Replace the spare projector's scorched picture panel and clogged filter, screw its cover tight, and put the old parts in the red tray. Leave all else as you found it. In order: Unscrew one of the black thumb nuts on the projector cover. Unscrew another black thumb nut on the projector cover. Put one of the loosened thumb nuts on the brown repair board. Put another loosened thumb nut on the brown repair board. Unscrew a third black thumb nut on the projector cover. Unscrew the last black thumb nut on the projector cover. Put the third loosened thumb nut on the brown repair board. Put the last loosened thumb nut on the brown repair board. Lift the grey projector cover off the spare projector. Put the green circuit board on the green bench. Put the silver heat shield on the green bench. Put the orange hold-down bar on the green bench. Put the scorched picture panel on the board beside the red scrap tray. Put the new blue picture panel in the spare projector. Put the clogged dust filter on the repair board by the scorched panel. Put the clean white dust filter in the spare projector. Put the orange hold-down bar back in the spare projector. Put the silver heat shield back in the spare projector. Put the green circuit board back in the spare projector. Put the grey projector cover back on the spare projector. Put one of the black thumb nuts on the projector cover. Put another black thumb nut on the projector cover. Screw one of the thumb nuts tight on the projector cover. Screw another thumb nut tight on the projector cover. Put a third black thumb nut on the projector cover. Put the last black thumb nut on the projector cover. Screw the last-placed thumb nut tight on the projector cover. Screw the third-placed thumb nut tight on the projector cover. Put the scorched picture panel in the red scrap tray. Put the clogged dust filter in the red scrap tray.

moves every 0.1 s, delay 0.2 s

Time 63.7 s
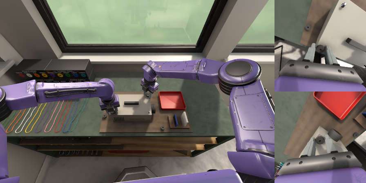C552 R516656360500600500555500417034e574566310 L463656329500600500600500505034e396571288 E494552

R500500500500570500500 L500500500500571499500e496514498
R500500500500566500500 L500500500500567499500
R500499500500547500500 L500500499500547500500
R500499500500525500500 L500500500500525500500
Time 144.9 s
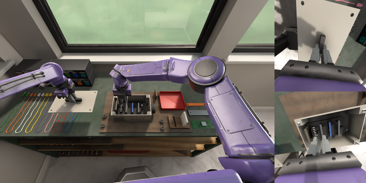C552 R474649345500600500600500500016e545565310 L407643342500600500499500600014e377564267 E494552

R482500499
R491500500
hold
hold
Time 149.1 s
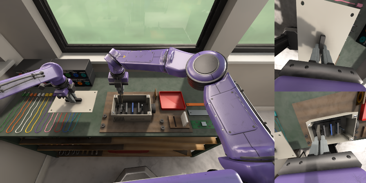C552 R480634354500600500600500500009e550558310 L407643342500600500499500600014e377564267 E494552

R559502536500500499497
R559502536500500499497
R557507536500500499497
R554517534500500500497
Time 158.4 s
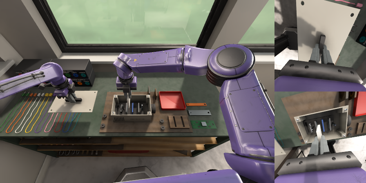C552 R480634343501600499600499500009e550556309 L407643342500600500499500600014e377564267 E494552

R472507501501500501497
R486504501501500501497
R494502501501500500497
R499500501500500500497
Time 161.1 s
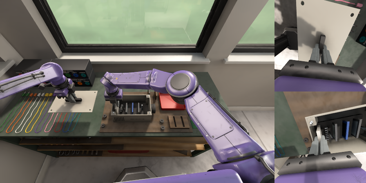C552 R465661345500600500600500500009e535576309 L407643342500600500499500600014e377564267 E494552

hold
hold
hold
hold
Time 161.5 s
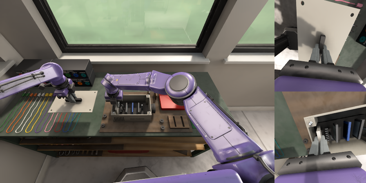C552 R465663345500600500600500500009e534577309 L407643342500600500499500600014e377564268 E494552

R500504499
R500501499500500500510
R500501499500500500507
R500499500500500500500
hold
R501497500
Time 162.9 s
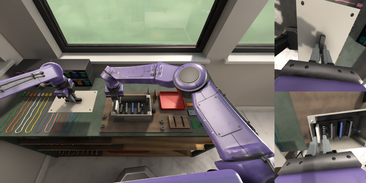C552 R471650345500600501599500514019e543567310 L407643342500600500499500600014e377564267 E494552

R566502508499478500500e554485501
R567503507500478499500e552487498
R567503506500478499500
R567503506500478499504
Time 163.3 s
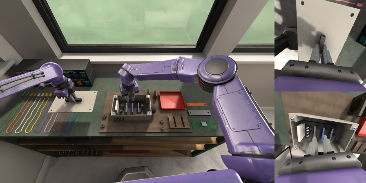C552 R493650348499600500592500539022e561562311 L407643342500600500499500600014e377564267 E494552

R568502508500478500500
R568502508500478500500
R568503508499478500500
R567502507499477499504
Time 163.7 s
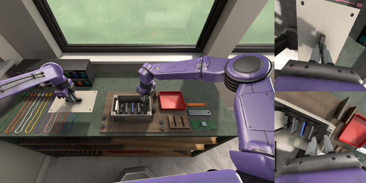C552 R516651351499600501578500562026e580560308 L407643342500600500499500600014e377564267 E494552

R566503507500477499500
R566502507500477499500
R564503507500478500500
R561502507500478500504
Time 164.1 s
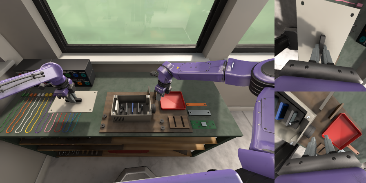C552 R539652353500600500559500581030e594560301 L407643342500600500499500600014e377564267 E494552

R551503506500478499500
R542503505500477499500
R539504504500479499500
R543506505500482500500
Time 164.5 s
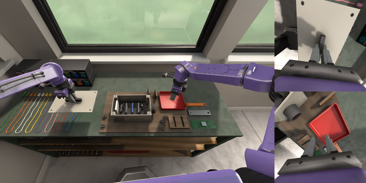C552 R558653356500600500535500594034e603561295 L407643342500600500499500600014e377564267 E494552

R551512505500486500500
R558517507500489500500
R561524506500490499500
R560527507500490499500
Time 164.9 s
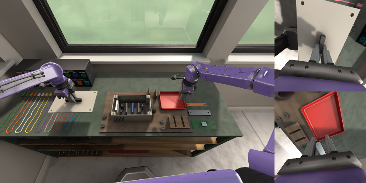C552 R574657358499600500517500599034e609564291 L407643342500600500499500600014e377564267 E494552

R556529506500490499500
R550528506500490500500
R538523504500491500500
R526516503
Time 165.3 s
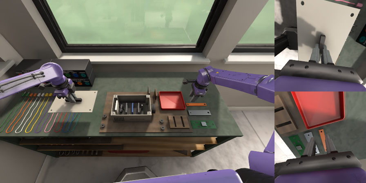C552 R594666360500600500505500600034e612569289 L407643342500600500499500600014e377564267 E494552

R514508501501497500500
hold
hold
R500500500
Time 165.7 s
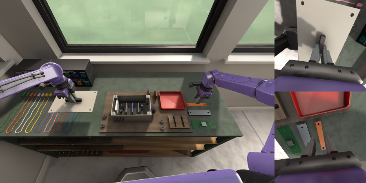C552 R601670361500600500500500600034e612572289 L407643342500600500499500600014e377564267 E494552

hold
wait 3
R502503500
R506509500
R511517500
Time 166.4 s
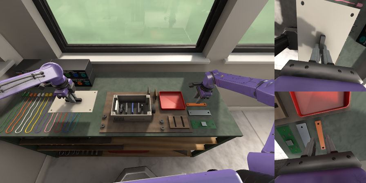C552 R601671361500600500500500600034e612572289 L407643342500600500499500600014e377564267 E494552

R514524499
R512527500
R507527500
R503523500
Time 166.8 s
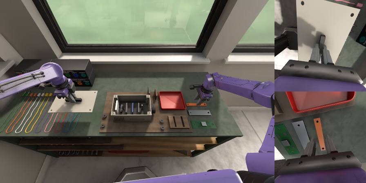C552 R605678361500600500500500600034e611576291 L407643342500600500499500600014e377564267 E494552

R501517500
R500510500
hold
R500502499
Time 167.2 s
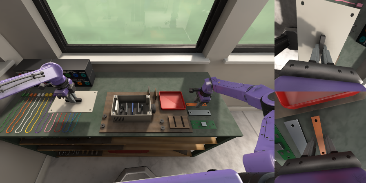C552 R606684361500600500500500600034e609580293 L407643342500600500499500600014e377564267 E494552

hold
hold
hold
R500500500500500500483
hold
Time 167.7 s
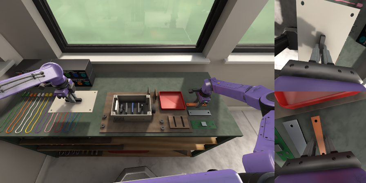C552 R606685361500600500500500600034e609581293 L407643342500600500499500600014e377564267 E494552

hold
hold
R500496500
R500491500500500500494
R500479500
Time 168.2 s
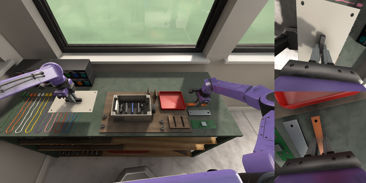C552 R605685361500600500500500600021e609580293 L407643342500600500499500600014e377564267 E494552

R500465499
R500451500
R498442499
R491440498
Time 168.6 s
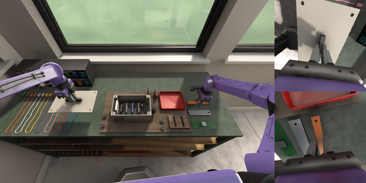C552 R605675361500600501500499600021e612575289 L407643342500600500499500600014e377564267 E494552

R480441497
R466451495
R453464493
R443479491
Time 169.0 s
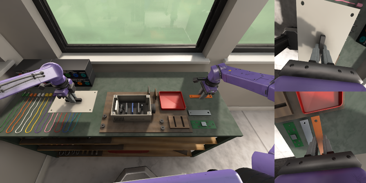C552 R600655360500600501500499600021e615566285 L407643342500600500499500600014e377564267 E494552

R438490491
R436497491
R435499491
R435500490
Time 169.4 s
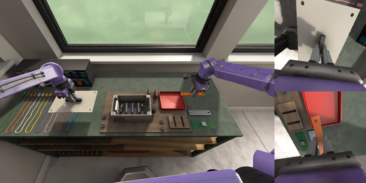C552 R580649357500600500500500600021e612561287 L407643342500600500499500600014e377564267 E494552

R435500490
R435500490
R435500491
R436501491
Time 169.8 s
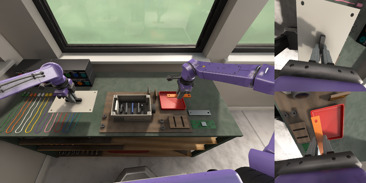C552 R557650354500600500500500600021e604559294 L407643342500600500499500600014e377564267 E494552

R436500491
R436500490
R435500490
R435500490
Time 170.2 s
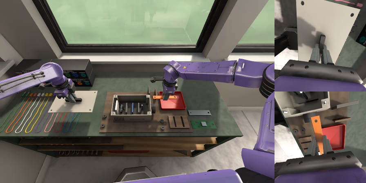C552 R535650351500600500500500600021e593559302 L407643342500600500499500600014e377564267 E494552

R435500491
R436501491
R436501491
R439503491
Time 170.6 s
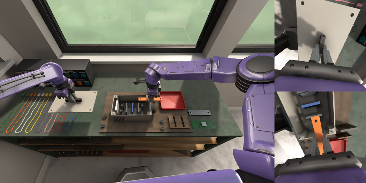C552 R513650348500600500500500600021e578560308 L407643342500600500499500600014e377564267 E494552

R445507491
R458512493
R475514496
R490513499
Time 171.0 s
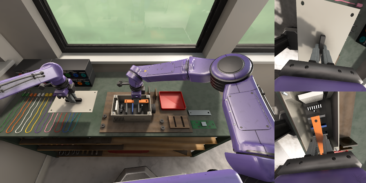C552 R493652345500600500500500600021e562563311 L407643342500600500499500600014e377564267 E494552

hold
R501504500
hold
hold
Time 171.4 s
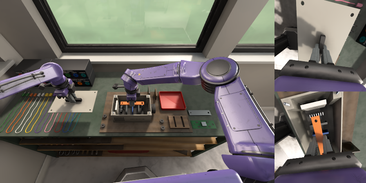C552 R490656344500600500500500600021e559565312 L407643342500600500499500600014e377564267 E494552

hold
hold
hold
R501505499
R500510499
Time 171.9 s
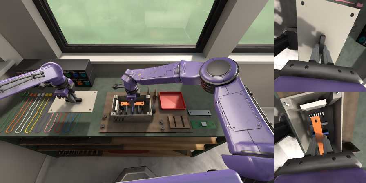C552 R491656345500600500500500600021e560565312 L407643342500600500499500600014e377564267 E494552

R500515499
R500516500
R501517500
R501517500
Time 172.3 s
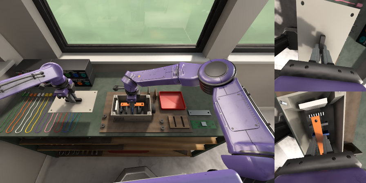C552 R491660344500600500500500600021e559568312 L407643342500600500499500600014e377564267 E494552

R500516500
R500514500
R500509500
hold
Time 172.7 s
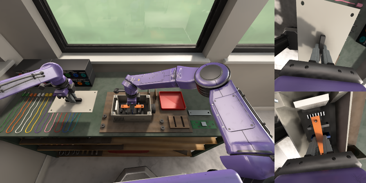C552 R490666345500600500500500600021e558571313 L407643342500600500499500600014e377564267 E494552

hold
hold
R501500499500499500514
hold
hold
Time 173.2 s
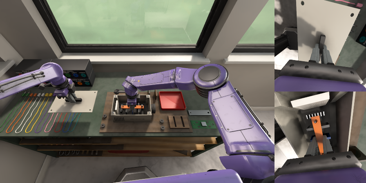C552 R490667345500600500500500600022e558572313 L407643342500600500499500600014e377564267 E494552

R500500500
R500497500
R500491500
R500478500
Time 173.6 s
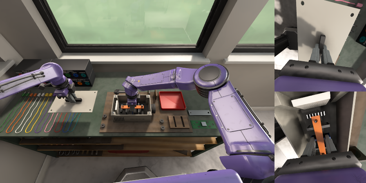C552 R491667344500600500499500600035e558572313 L407643342500600500499500600014e377564267 E494552

R500463500
R509456500500501500503
R525461499
R543474499e538476492
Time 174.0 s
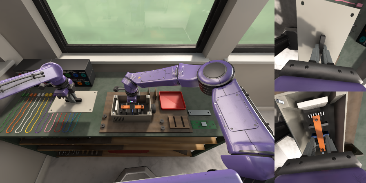C552 R491656344500600500499500600038e560566312 L407643342500600500499500600014e377564267 E494552

R557488499
R565497500499500499504
R568502499
R568504499
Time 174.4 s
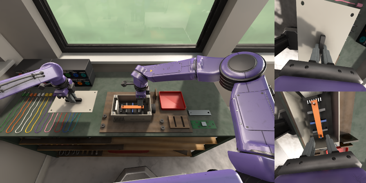C552 R508650345500600501500499600042e575559309 L407643342500600500499500600014e377564267 E494552

R568504499
R568504499500500500505
R568503499
R569503499
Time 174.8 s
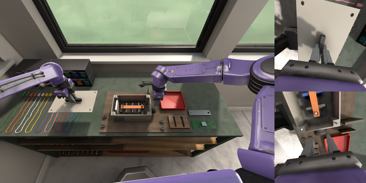C552 R531651344500600500500500600047e593558302 L407643342500600500499500600014e377564267 E494552

R568504499
R568505499499499499507
R568506499
R567509499
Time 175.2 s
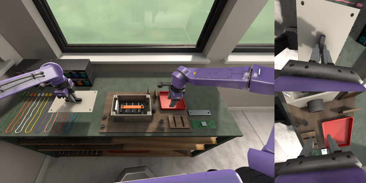C552 R554652344499600500499500600054e608559291 L407643342500600500499500600014e377564267 E494552

R567514499
R565520499
R563526499
R558529500
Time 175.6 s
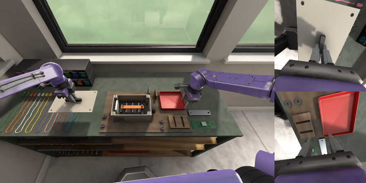C552 R577656344500600500499500600054e617563281 L407643342500600500499500600014e377564267 E494552

R553532499
R543529499
R531522499
R518513500
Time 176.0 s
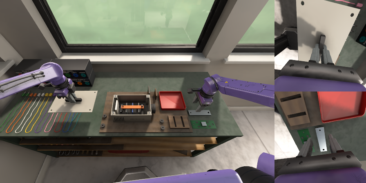C552 R596667344500600499499501600054e621568277 L407643342500600500499500600014e377564267 E494552

R509506500
hold
hold
hold
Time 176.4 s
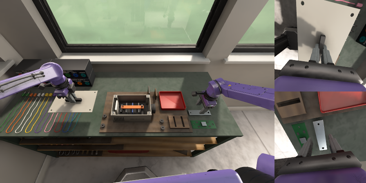C552 R601670344500600500499500600054e621569277 L407643342500600500499500600014e377564267 E494552

R500500500
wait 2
R503504500
R506509499
R511517499500501500500
R513524500
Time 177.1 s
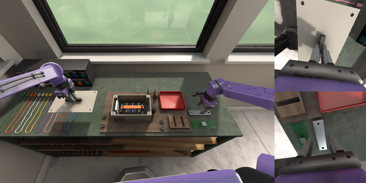C552 R602671344500600499499501600054e621570277 L407643342500600500499500600014e377564267 E494552

R512527500
R507527500
R503522500
R501518499
